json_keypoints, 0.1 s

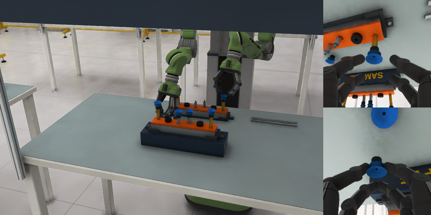R 637 -183 63, 44 -11 -89, 26 97 0, 20, tips 18 -18 145, 18 18 146, -18 5 146, -18 -4 146. L 479 60 140, 46 -12 -88, 25 97 0, 40, tips 19 28 147, 18 -28 146, -18 -28 146, -18 28 146. Base. Camera 1905 266 726, -85 -31 -42, -33 94 -3
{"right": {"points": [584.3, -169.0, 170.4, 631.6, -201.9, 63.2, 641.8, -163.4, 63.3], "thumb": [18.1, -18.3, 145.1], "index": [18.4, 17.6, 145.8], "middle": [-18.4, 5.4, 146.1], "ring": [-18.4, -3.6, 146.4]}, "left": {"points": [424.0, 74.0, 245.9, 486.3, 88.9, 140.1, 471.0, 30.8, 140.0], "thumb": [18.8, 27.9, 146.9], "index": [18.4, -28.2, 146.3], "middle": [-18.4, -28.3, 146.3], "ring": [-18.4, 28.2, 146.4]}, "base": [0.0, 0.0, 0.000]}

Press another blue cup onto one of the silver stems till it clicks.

{"right": {"points": [555.4, -144.4, 199.7, 605.1, -168.9, 92.5, 611.0, -144.2, 92.6], "thumb": [19.0, 11.4, 128.4], "index": [18.4, -25.5, 117.8], "middle": [-18.4, -37.0, 111.7], "ring": [-18.4, 38.7, 110.2]}, "left": {"points": [423.9, 97.2, 264.9, 484.7, 114.6, 158.5, 471.4, 55.6, 158.4], "thumb": [18.9, 27.9, 147.0], "index": [18.4, -28.6, 146.5], "middle": [-18.4, -28.1, 146.3], "ring": [-18.4, 28.0, 146.4]}, "base": [-0.1, 0.1, 0.000]}
